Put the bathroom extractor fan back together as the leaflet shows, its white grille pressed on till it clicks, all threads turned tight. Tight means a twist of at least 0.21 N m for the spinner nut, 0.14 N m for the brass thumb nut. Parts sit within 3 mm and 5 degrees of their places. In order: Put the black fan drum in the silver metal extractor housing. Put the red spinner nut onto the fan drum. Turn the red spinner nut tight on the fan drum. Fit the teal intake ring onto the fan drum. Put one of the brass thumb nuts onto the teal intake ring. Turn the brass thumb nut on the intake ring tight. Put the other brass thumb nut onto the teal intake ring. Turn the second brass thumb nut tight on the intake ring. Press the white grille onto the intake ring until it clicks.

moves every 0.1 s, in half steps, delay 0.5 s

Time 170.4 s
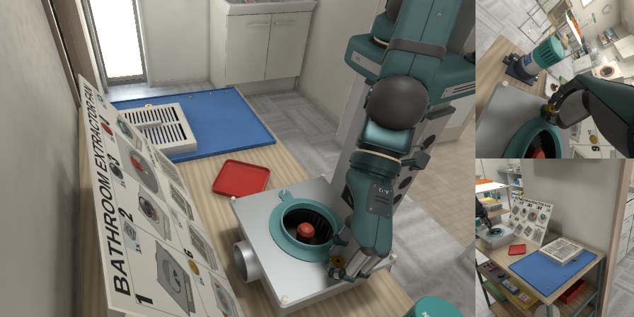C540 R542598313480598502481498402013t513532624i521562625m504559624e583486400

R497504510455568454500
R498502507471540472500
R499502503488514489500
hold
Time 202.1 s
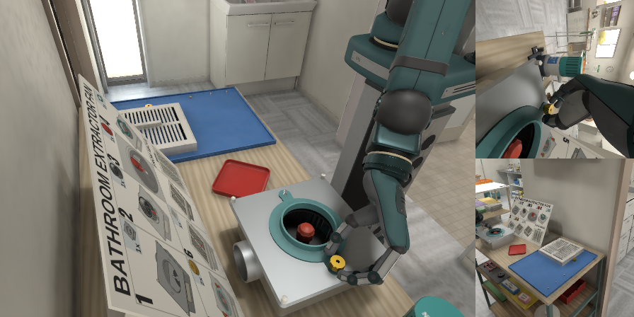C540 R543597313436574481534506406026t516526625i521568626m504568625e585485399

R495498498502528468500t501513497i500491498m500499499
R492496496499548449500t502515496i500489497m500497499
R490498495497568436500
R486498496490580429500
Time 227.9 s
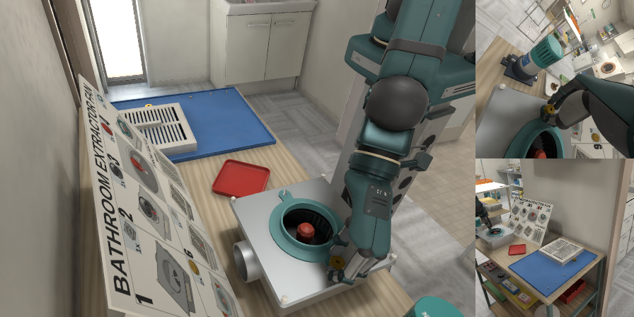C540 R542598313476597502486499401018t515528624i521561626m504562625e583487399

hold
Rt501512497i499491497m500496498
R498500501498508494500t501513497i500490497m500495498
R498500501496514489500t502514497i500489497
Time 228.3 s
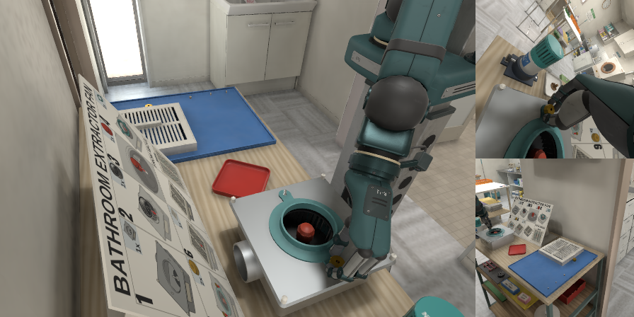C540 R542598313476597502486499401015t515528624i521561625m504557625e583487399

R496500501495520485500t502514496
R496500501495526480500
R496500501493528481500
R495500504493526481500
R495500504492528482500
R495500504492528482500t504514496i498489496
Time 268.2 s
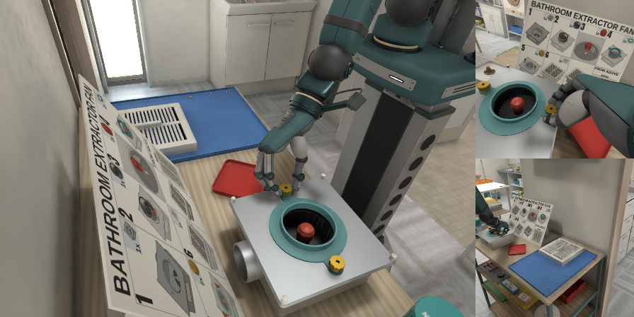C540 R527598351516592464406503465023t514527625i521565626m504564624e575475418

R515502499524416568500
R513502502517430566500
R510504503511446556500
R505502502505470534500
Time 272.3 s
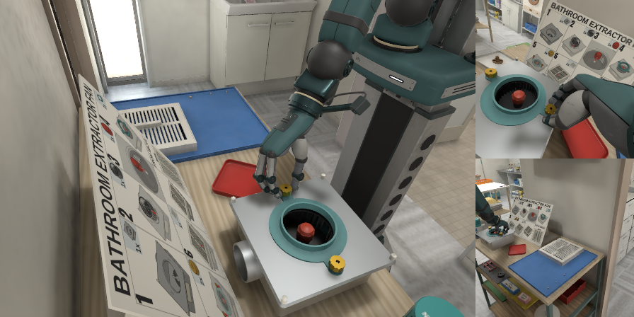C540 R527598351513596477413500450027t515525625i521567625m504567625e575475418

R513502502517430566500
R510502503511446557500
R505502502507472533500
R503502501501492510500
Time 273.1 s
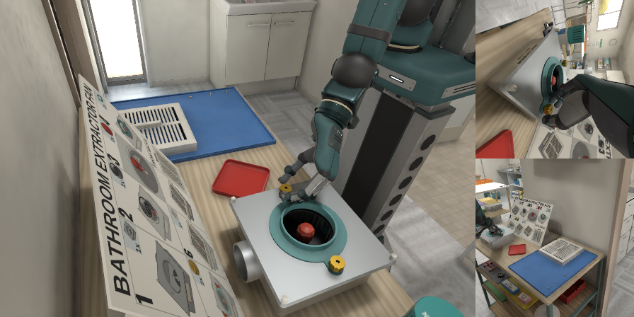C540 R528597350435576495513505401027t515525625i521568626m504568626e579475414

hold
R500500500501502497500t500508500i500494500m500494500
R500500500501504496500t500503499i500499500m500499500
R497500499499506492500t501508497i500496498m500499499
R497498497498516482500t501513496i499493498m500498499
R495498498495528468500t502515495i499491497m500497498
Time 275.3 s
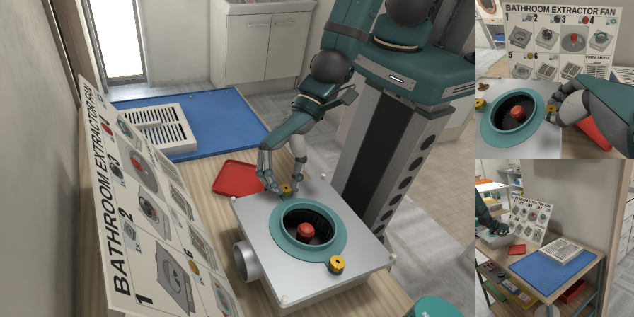C540 R527598351515577438401515494014t514532624i522561625m504562625e574476417

R500500500508492504500t500499500i500501500m500501500
R501498496521478512500t500497500i500503500m500504500
R500496494534460520500t500495499i500505500m500506500
R501496489547440532500t500495499i500506500m500505500
R504496486554422540500t501498499i500504500
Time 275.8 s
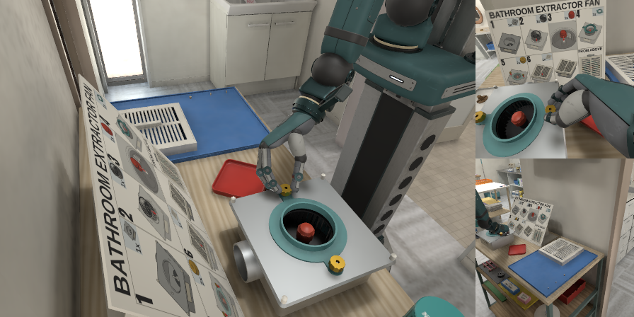C540 R527598351513573433402518499015t514531625i522561625m504562625e573477417

R506496487554412547500t501500500m500501501
R507498489551410548500
R509498490544408553500i499500500
R513500494539410556500
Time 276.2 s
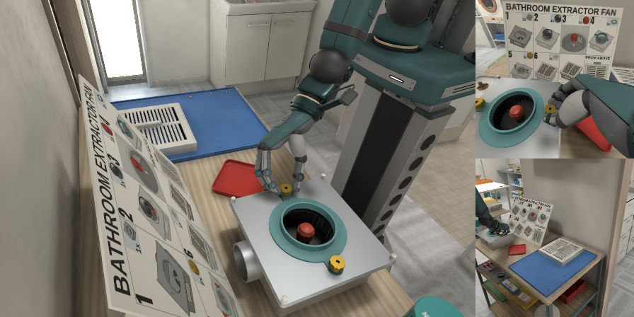C540 R527598351517583447402510484022t514528625i522564625m504565625e574475418

R514500497530412564500
R515502499524416568500
R513502502517430566500
R511502502511446556500
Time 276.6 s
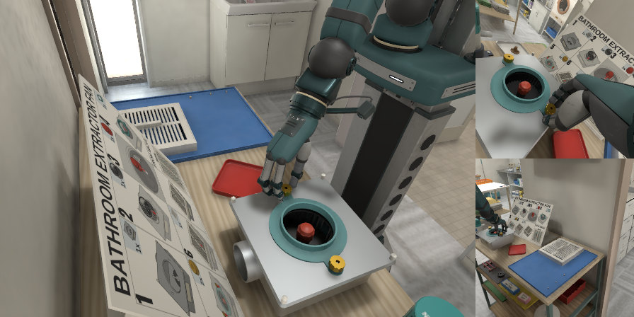C540 R527598351503600493429498429027t515525624i522568625m504568625e576475417

R505502502505470534500
hold
hold
hold
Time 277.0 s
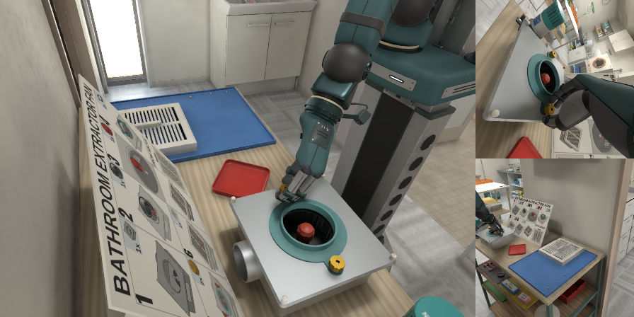C540 R528597350456590504490500401027t515526624i521568625m504568625e579475415

Rt500505500i500495500m500495500
R501500502499502498500i500490500
R500500500501504496500t500505500i500495500m500494500
R498500501499506492500t500504500i500497500m500494500
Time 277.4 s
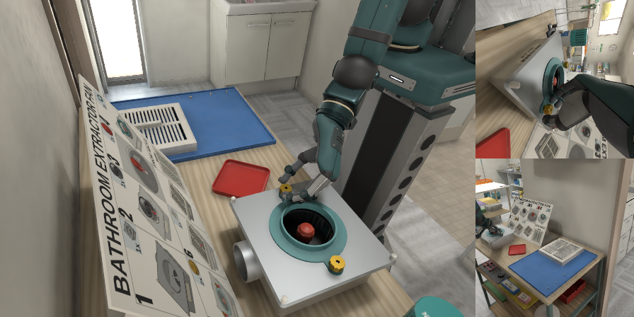C540 R528597350433574494515506401027t515526624i521568625m504568625e579475414

R496498499498516482500t501502499i500497499m500499499
R495498498495528468500t501507498i500494498m500500499
R490498497489548451500t501512496i500491497m500499498
R487498498482570436500
R485498501475582435500t503510498
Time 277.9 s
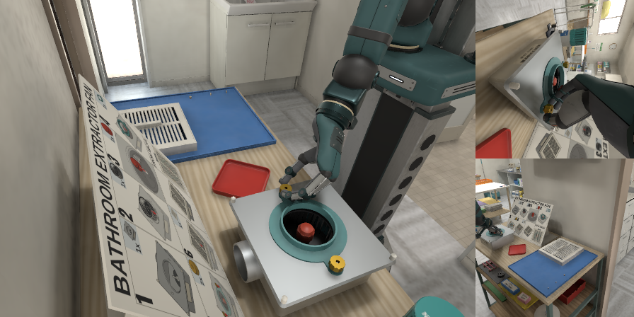C540 R528597350434575495513505401018t515529624i521562626m504563626e579475414

R488498502470588438500t503507498i499493498m500499500
R489500506461590444500t504508498i499492498
R491502510454592448500t504510497m500499500
R494502513449592452500t505512497i499491497m500498500
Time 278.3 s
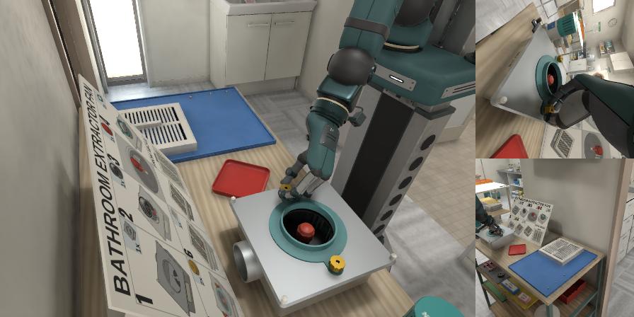C540 R528597350455589504491500400015t514531624i521561625m504561624e579475415

R496504514444588456500t504511497
R496504514441580459500
R498504513445568464500m501497499
R501502508465540478500
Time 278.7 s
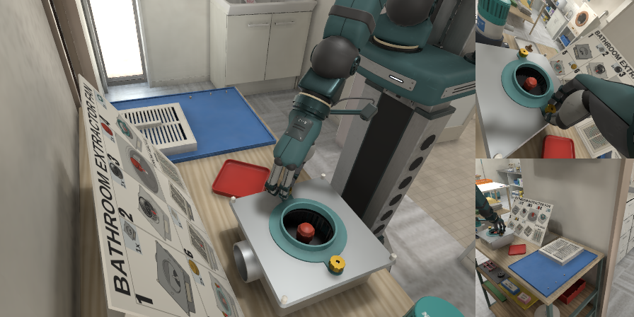C540 R527598350502600495431498427014t513531624i521561625m504560624e576475417

R501500504489514491500
hold
hold
R502500499503496501500t502509498i500494498m500497499
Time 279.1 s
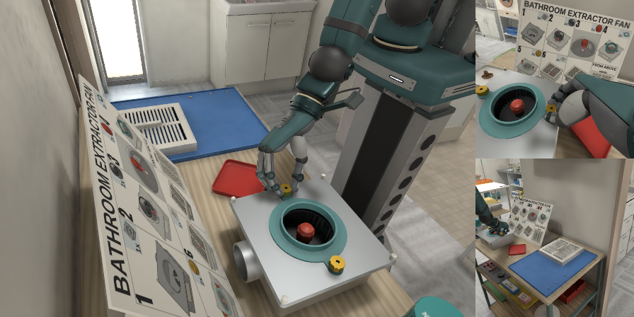C540 R527598351517584448402509484014t515532624i521561625m504561625e574475418

R502498499508492504500t501503499i500498499m500499499
R501498496521478512500t500499500i500501500m500501500
R500496494535460522500t500497500i500503500m500504500
R501494489547438532500t500496500i500504500m500505501
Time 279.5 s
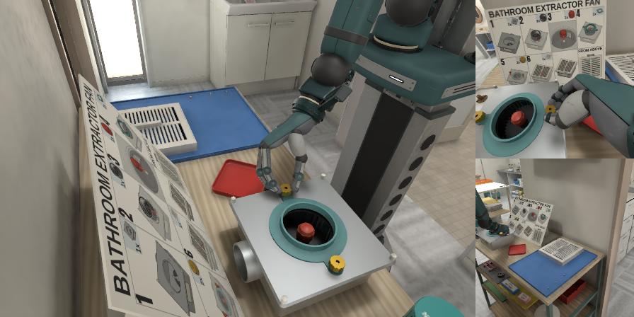C540 R527598351514573433402518499015t515530624i521561625m505562625e573476417

R504496486554422540500
R506496487554412545500t500499500i500504500
R507498489551410548500m500501500
R509498490544408553500m500501500
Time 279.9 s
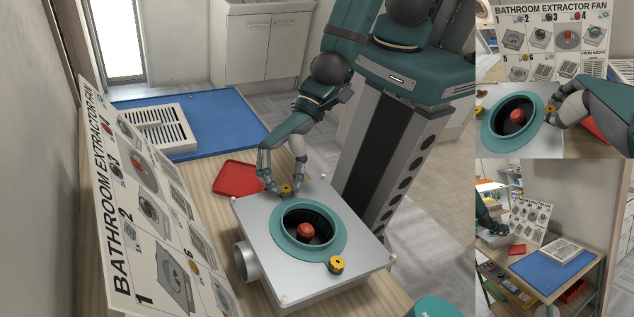C540 R527598351515578440401514493017t515529624i521561625m505562624e573476417

R513500494537410557500
R514500497530412564500
R515502499525416567500
R513502502517430566500
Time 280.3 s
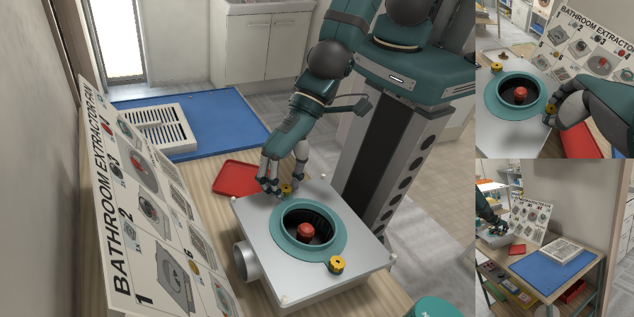C540 R527598351511598483418499443025t515526624i521566625m505566625e575475418

R511502502511446556500
R505502502505472534500
hold
hold
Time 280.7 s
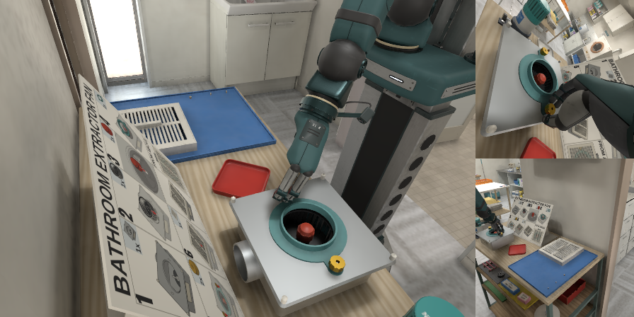C540 R528598350469595506475498403026t515526624i521568625m505567625e578475416

R500500500500500500500
hold
Rt500505500i500495500m500495500
hold
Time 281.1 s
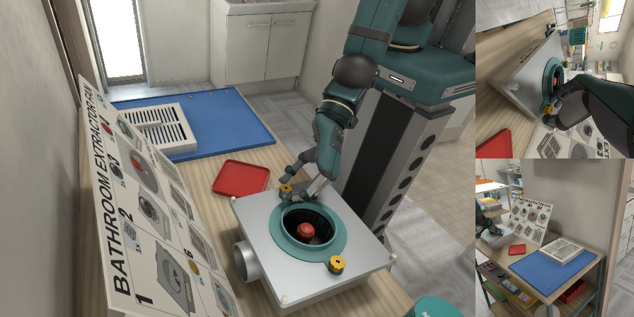C540 R528597350434575495514505401026t515526624i521568625m505567625e579475414

R500500500501502497500t500505500i500495500m500495500
R500500500501504496500t500499500i500495500m500495500
R500500500499506492500t500501500i500499500m499500500
R497498499498516482500t500506498i499497499m500500499
R493498498495528468500t501511497i499494498m500499499
R491498499489548451500t501513496i499492497m500497498
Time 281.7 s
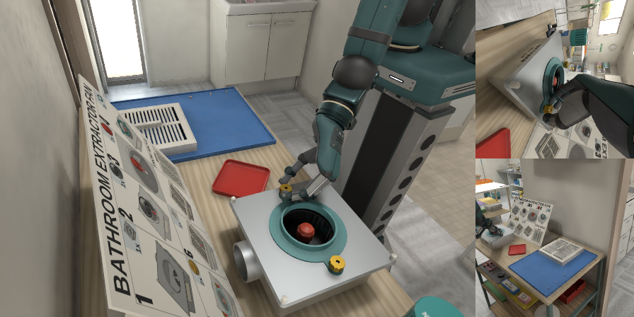C540 R528597350433574494514505401020t515529624i521564625m505564625e579475414

R489496498483568438500m500497499
R485498499475582435500i500492497m500497499
R486500503468590437500t503511497
R487500506461592444500m500497499
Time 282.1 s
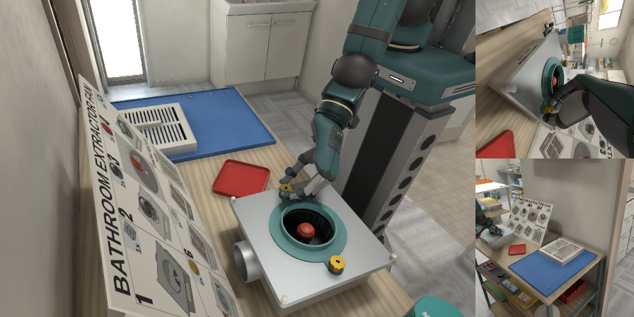C540 R528597350439580498508504400017t515530624i521562626m504561625e579475414

R491500510454592448500
R494502513449590452500
R496504514444586456500
R498504513441580459500
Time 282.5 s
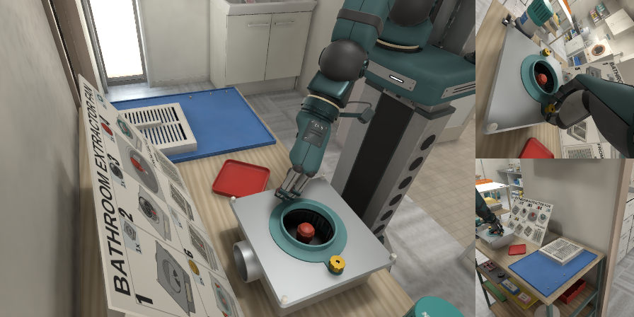C540 R528598350480598506461498408014t514532624i521561625m504560624e577475416

R500504513445570462500
R501504508467540478500
R501502504489514493500
R500502500497502499500
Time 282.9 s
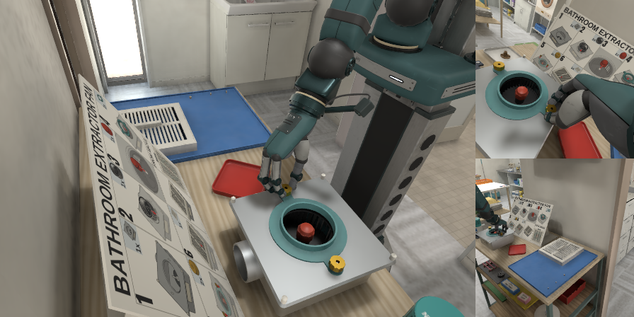C540 R527598351515595473411501455013t515532624i522561625m504560624e575475418

hold
Rt501510498i499495499m500497500
R501502497504496501500t500503499i500498500m500499500
R501502497510490505500t500499500i500501500m500501500
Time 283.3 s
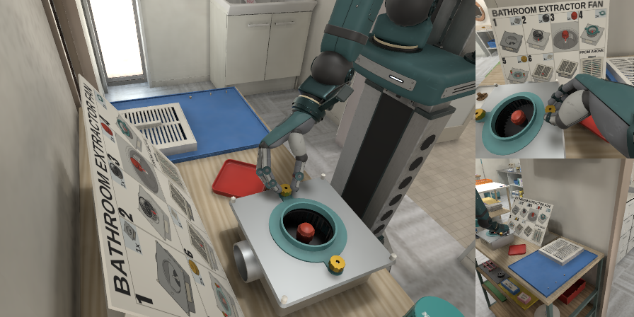C540 R527597352514573433402517499015t515531624i522561625m504561624e573476417

R502500495521476512500t500497500i500503500m500504500
R501498491532460520500t500497500i500504500m500505500
R502496487545440533500
R502496487554422540500
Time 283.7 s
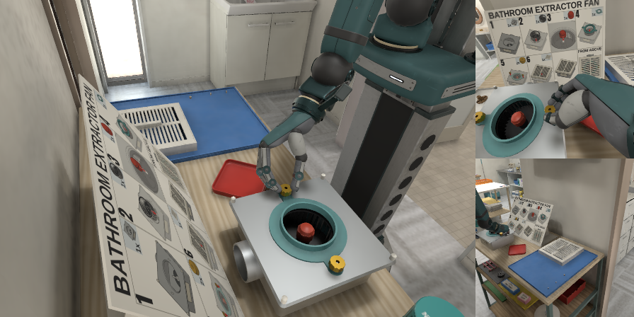C540 R527597352513573433402518499015t515530624i521561625m504560624e573476417

R504496488556412546500i500502500m500502501
R507496489551408548500
R509498490544410553500
R513500494537410557500m500501500
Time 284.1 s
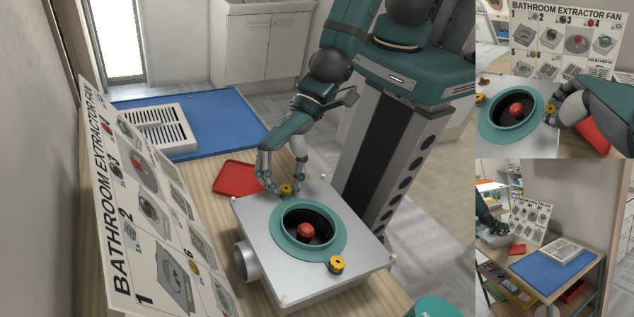C540 R527598351517586452403508479022t515527624i522565625m504565624e574476418

R514500497530412564500
R515502499525416567500i499501500
R513502502518430566500
R511504502511446557500
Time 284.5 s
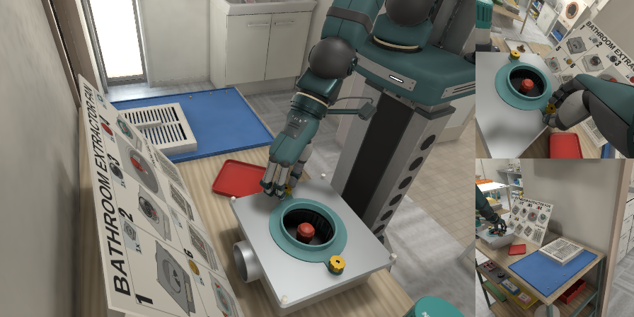C540 R527598350499600497436497423025t515526624i522567625m504567625e576475417

R505502502505470534500
hold
hold
hold
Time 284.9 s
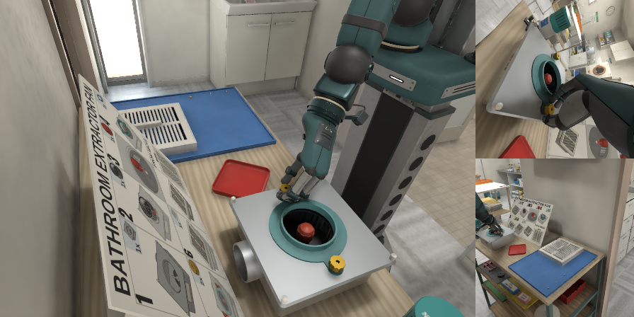C540 R528597350450587503496501400026t515526624i521567625m504567625e579475415

Rt500505500i500491500m500496500
R500500500499502498500
R500500500499504496500t500505500i500495500m500496500
R500500500499506492500t500499500i500500499m500495500
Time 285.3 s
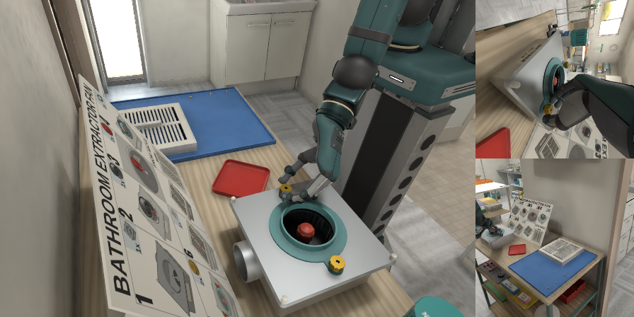C540 R528597350433574495515506401026t515526624i521568625m504567625e579475414

R497500499498516482500
R493498498495528468500t501502499i500498499m500501500
R491496499489550451500t501508498i500495499m500501499
R487496500482570436500t501512497i500492498m500499499
R487498500475582435500t501512497i500491498
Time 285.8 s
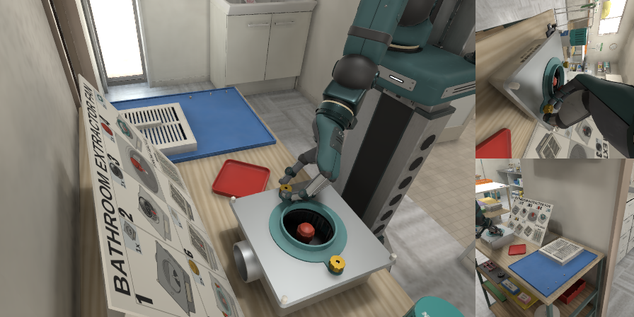C540 R528597350434575495513505401018t515529625i521562626m504564625e579475414

R486498503468588439500
R487500506461590444500t503511497i499491497m500498499
R491502510456592447500t503512497
R492502513449590452500i499491497
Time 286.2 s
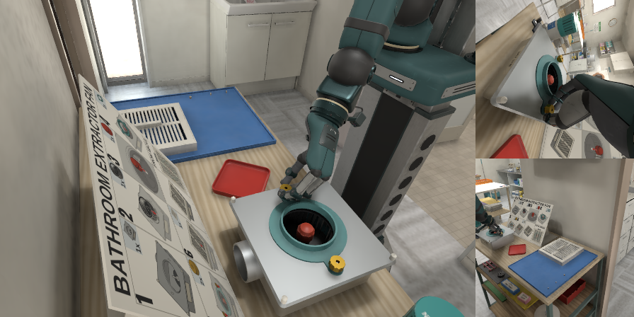C540 R528598350455589504491500400017t515530624i521562625m504562625e579475415

R494502515444588456500t503511497
R496504514441582459500
R498504513445568464500
R499502511467540478500
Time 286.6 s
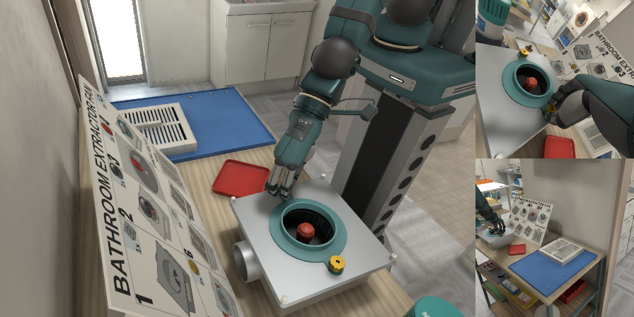C540 R528598350502600494431497427013t514532624i522561625m504561624e576475417

R500500506489514491500
R501500502
hold
Rt503510497i499494498
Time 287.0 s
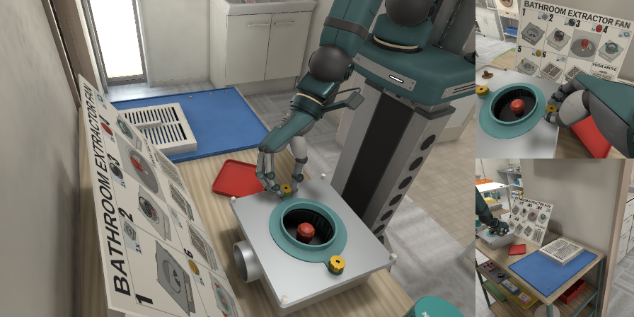C540 R527598351517583447402509484014t514532624i522561625m504561624e574476418

R501500502503496501500t501504499i500498499m500499500
R500498500508490506500t500499500i500501500m500501500
R501498497521476512500t500497500i500503500m500504500
R502496493534460520500t500496500i500504500m500506500
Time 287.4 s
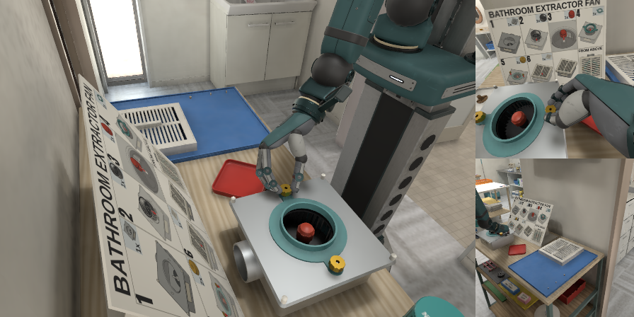C540 R527598351513573433402518500015t514531624i522560625m504562624e573477417

R502496489547438532500m500504501
R502496487554422540500i500504500m500501501
R504496488554414545500m500500501
R507496489551410548500
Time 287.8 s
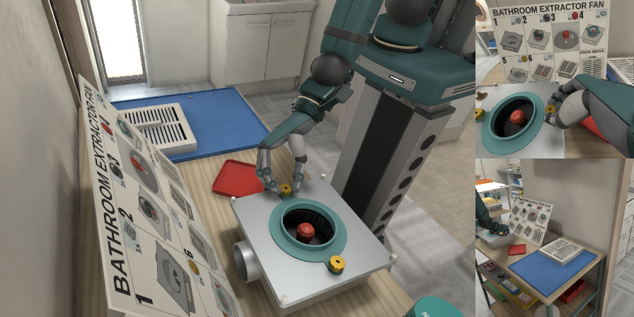C540 R527598351515576437401515495018t514529625i522562625m504562624e573476417

R509498490544408553500t501500500m500501500
R512500492539408556500
R514500497530412564500i499500500m500501500
R515502501524418568500
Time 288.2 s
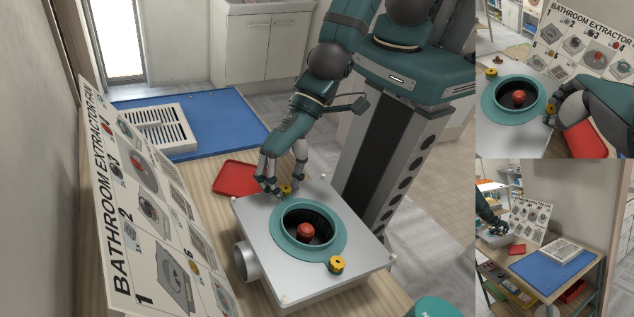C540 R527598351513596477413500450025t514526624i522566625m504566625e575475418

R513502502517430566500
R511504502511446557500
R505502502505472534500
R501500502501492510500
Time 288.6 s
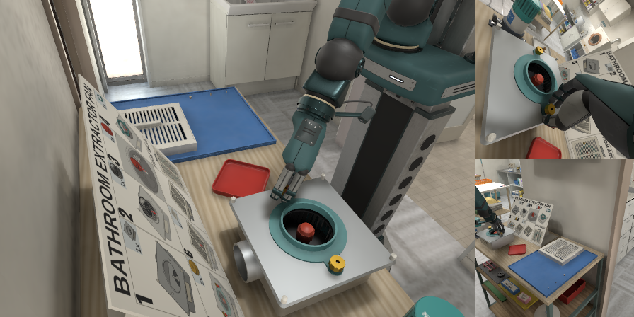C540 R527598350476597507467498406026t515525624i522567625m504567625e577475416

R500500500
hold
Rt500505500i500496500m500496500
hold
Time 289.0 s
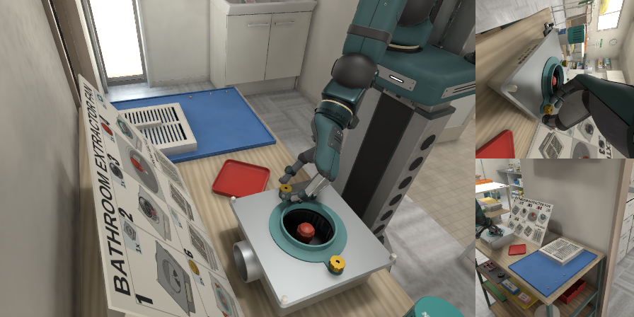C540 R529597350435576495513505401027t515525624i521567625m504567625e579475414

Rt500505500i500495500m500495500
R500500500501502496500t500502500i500495500m500495500
R499500498499506492500t500499500i500495500m500495500
R496498499498516482500t500504499i500499499m500501500
R494498500495528468500t501510497i500497498m500501499
